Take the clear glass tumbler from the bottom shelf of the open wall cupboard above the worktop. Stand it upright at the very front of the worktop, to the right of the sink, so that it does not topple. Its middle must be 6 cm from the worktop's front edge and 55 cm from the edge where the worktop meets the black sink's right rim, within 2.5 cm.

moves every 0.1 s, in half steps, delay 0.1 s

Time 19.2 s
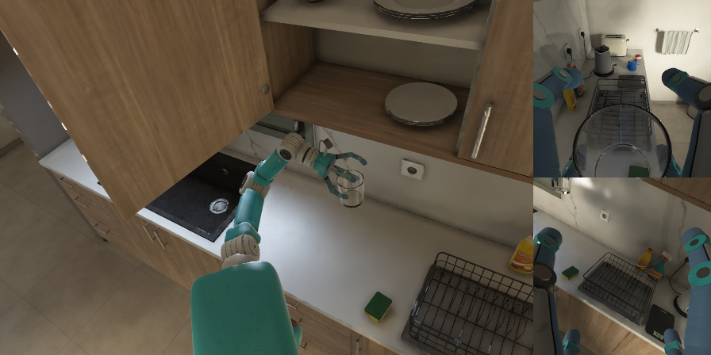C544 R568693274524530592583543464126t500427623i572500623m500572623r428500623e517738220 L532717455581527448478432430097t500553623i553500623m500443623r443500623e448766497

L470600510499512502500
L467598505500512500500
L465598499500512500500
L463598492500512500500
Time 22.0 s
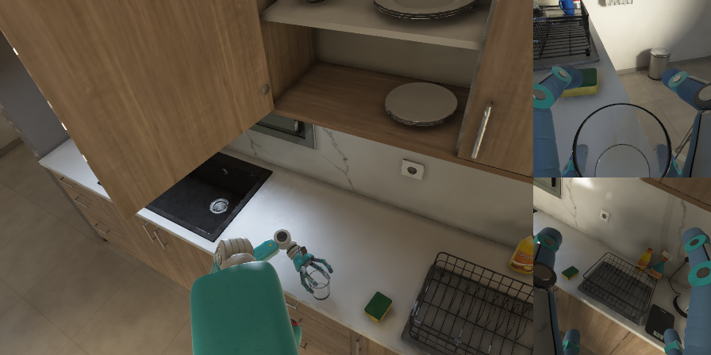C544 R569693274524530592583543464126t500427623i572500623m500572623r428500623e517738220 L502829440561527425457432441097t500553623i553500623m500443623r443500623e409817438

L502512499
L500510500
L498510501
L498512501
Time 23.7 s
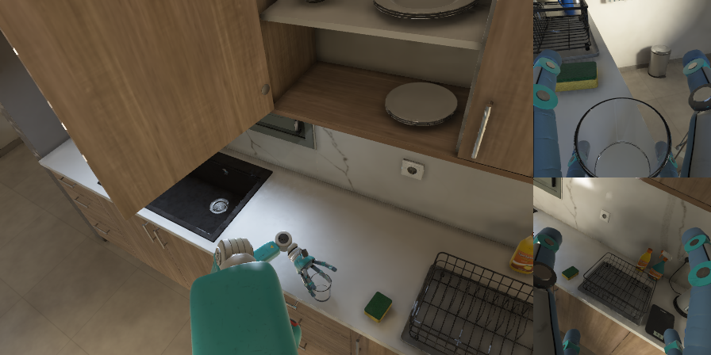C544 R568693274524530592583543464126t500427623i572500623m500572623r428500623e517738220 L502832440561528426457432440119t500573623i573500623m500441629r440500628e409817439

Lm500503500r505500501
Lm500501499r502500500
Lm500498499r500500499
Lm500496498r498500499
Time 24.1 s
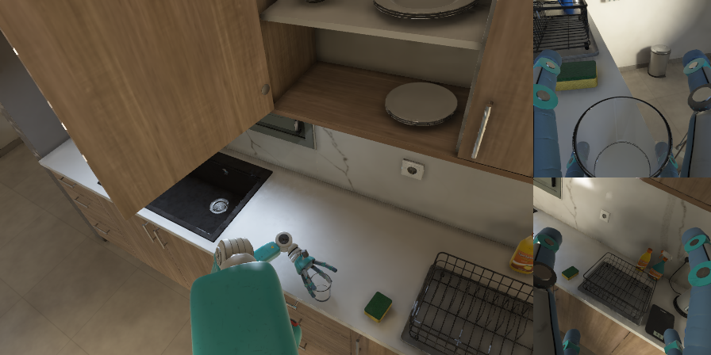C544 R568693274524530592583543464126t500427623i572500623m500572623r428500623e517738220 L502833440561528425457432440120t500573623i573500623m500439628r439500628e409817438

Lm500494498r496500498
Lm500493497r494500498
Lm500492497r492500497
Lm500493497r492500497
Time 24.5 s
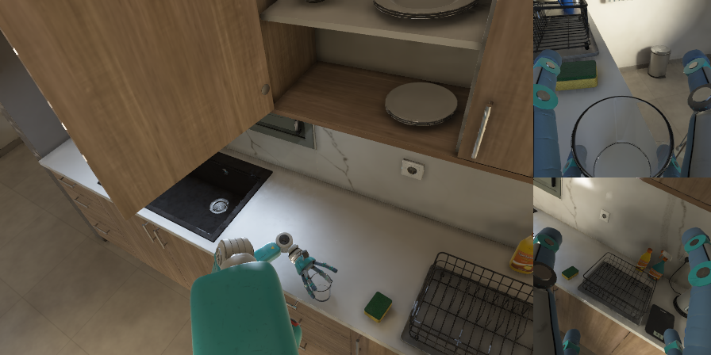C544 R568693274524530592583543464126t500427623i572500623m500572623r428500623e517738220 L502833440561527425457432440126t500573623i573500623m500432625r433500626e409817438

L498498501
L492496508
L485492517r498500499
L475488528
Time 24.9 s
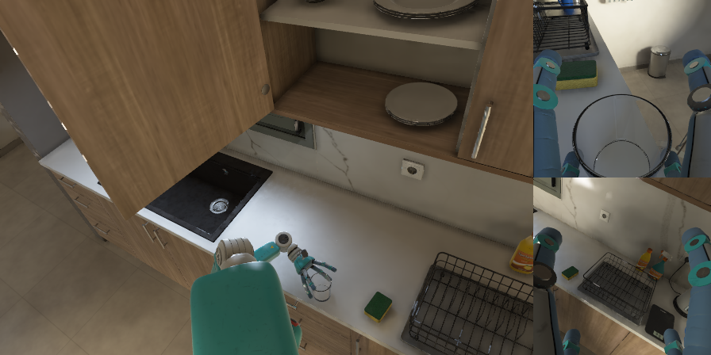C544 R569693274524530592583543464126t500427623i572500623m500572623r428500623e517738220 L501833441561527425457432440126t500573623i573500623m500428623r428500624e409817438

L468482541
L459472549
L456462554
L462458547e485482525
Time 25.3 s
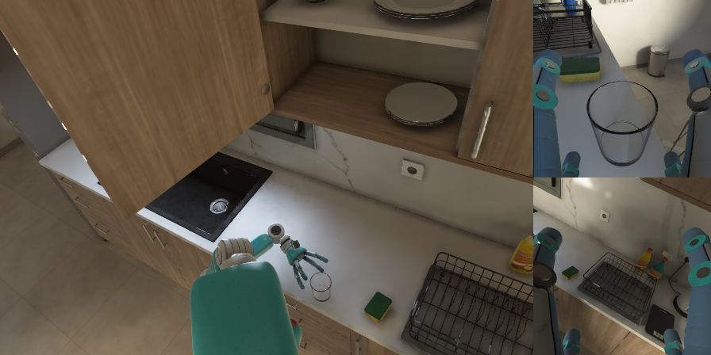C544 R568693274524530592583543464126t500427623i572500623m500572623r428500623e517738220 L493827451561527425457432440126t500573623i573500623m500428623r427500623e404813444

L469460537e488486520
L478466525
L487474517
L493486509
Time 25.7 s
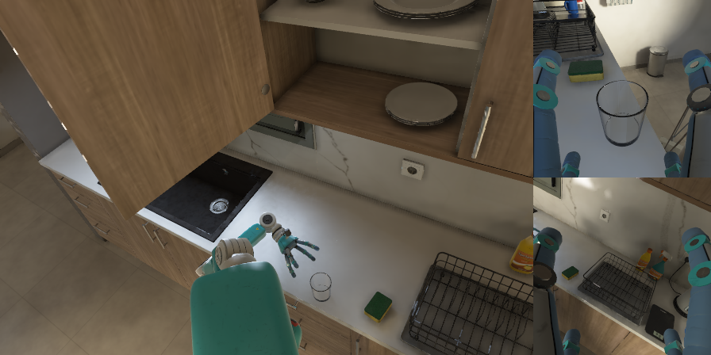C544 R568693274524530592583543464126t500427623i572500623m500572623r428500623e517738220 L488820458561527425457432440126t500573623i573500623m500428623r427500623e401810448

L497494503
hold
hold
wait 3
L501500498
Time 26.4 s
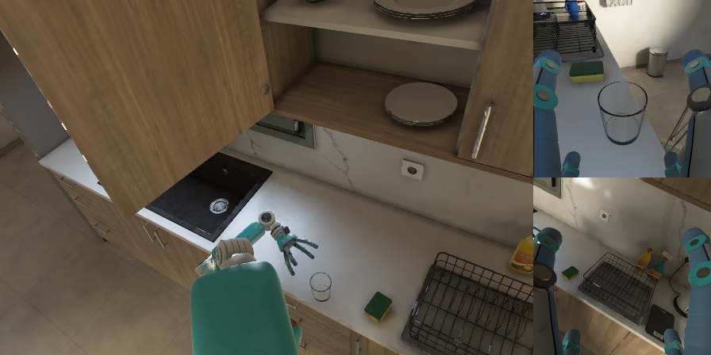C544 R568693274524530592583543464126t500427623i572500623m500572623r428500623e517738220 L487819458561527425457432440126t500573623i573500623m500428623r427500623e401810448

hold
L500498500
hold
hold
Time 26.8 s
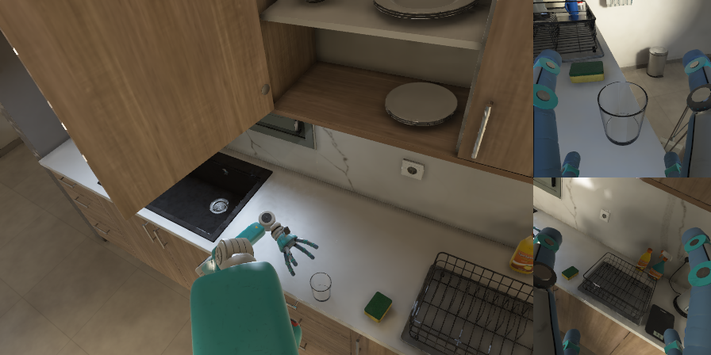C544 R568693274524530592583543464126t500427623i572500623m500572623r428500623e517738220 L487819458561527425457432440126t500573623i573500623m500428623r427500623e401810448

hold
hold
hold
hold
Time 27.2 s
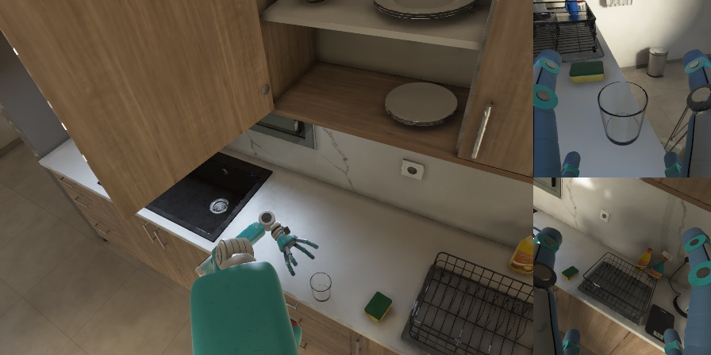C544 R568693274524530592583543464126t500427623i572500623m500572623r428500623e517738220 L487819458561527425457432440126t500573623i573500623m500428623r427500623e401810448

hold
hold
hold
hold
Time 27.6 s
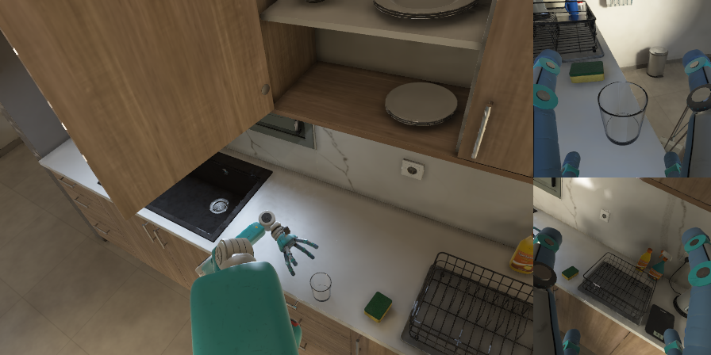C544 R568693274524530592583543464126t500427623i572500623m500572623r428500623e517738220 L487819458561527425457432440126t500573623i573500623m500428623r427500623e401810448

done
